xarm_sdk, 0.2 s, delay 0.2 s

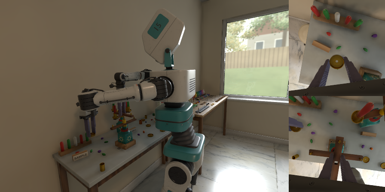R 414 41 241, 0 1 -100, -20 -98 -1, 23. L 535 228 141, 0 0 -100, 21 -98 0, 47. Base. Camera -227 881 528, 47 -87 -16, -88 -47 -4
right.set_servo_cartesian([413.7, 40.7, 241.0, -179.7, 0.1, -11.4])
right.set_gripper_position(154)
left.set_servo_cartesian([535.0, 228.2, 141.1, 179.8, 0.0, 12.2])
left.set_gripper_position(314)
base.move(0.0, 0.0, 0.0)

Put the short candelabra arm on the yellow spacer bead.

right.set_servo_cartesian([413.3, 41.9, 223.8, -179.9, 0.0, -11.4])
right.set_gripper_position(2)
left.set_servo_cartesian([534.8, 229.7, 141.1, 179.8, 0.0, 12.2])
left.set_gripper_position(248)
base.move(0.0, 0.1, 0.0)
